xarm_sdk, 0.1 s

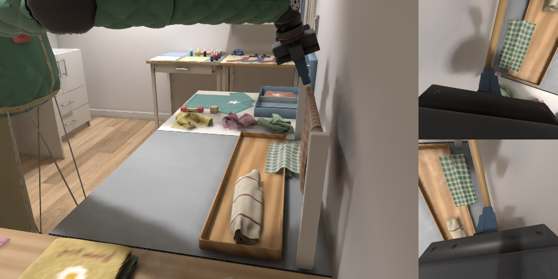R 1029 -130 297, 39 17 -91, 92 -9 38, 0. L 1050 72 296, 34 -25 -91, -92 10 -38, 0. Base. Camera 875 -1063 494, -11 92 -38, 99 12 -1
right.set_servo_cartesian([1029.3, -130.5, 297.3, 157.5, -10.9, 88.7])
right.set_gripper_position(0)
left.set_servo_cartesian([1050.2, 72.4, 296.1, -157.4, -11.3, -100.6])
left.set_gripper_position(0)
base.move(0.0, 0.0, 0.0)

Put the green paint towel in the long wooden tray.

right.set_servo_cartesian([1027.2, -130.3, 298.4, 157.5, -10.9, 88.7])
right.set_gripper_position(116)
left.set_servo_cartesian([1048.7, 72.2, 297.2, -157.4, -11.3, -100.6])
left.set_gripper_position(54)
